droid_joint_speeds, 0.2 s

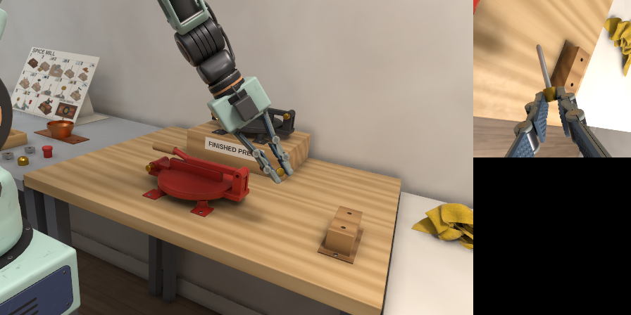R joints -10 21 -18 123 -59 27 3, 501 -182 154, 29 -52 -81, 60 -56 57, 16. Torso joints 400. Base. Camera -116 -390 406, 84 41 -34, 46 -88 9

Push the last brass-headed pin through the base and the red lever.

[0.29, -0.41, 0.16, 0.54, 0.79, -0.80, 0.45, 1.00, 0.000, 0.000, 0.000, 0.00]
